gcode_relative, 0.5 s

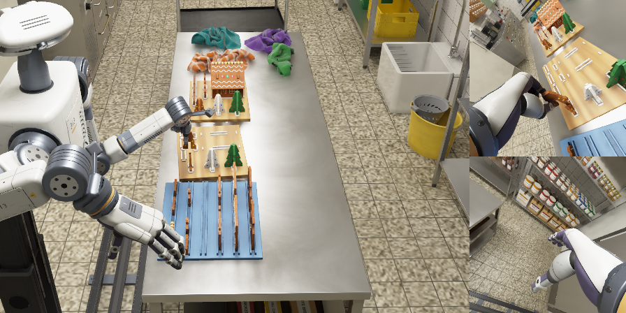R 366 -507 1430, 0 0 -100, 100 0 0, 96, tips 15 -12 123, 21 106 124, 4 106 125, -13 107 122, -28 104 102. L 365 480 999, 0 2 -100, 7 -100 -2, 0, tips 15 -39 124, 16 -57 125, 7 -45 63, -10 -43 56, -22 -41 51. Base. Camera 511 -1254 2189, 1 81 -59, 100 -1 1

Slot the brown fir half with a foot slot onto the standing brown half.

T2 G91 G1 X-0.4 Y0.6 Z-10.3 A-0.3 B-0.1 C2.4 S0.6
